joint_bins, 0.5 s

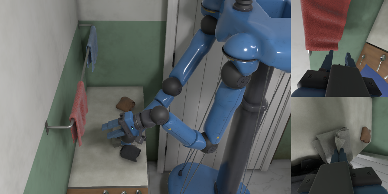R joints -42 42 29 -38 -98 43, 524 -2 823, 12 -71 -70, 0 -70 71, 6. L joints 14 4 135 13 -72 -99, 578 285 1135, 93 0 -37, -37 0 -93, 40. Torso joints 698. Base. Camera 475 1187 2014, -4 -79 -62, -100 4 2

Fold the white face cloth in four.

127 140 101 127 137 138 11 128 128 128 128 128 128 110 128 128 128 128
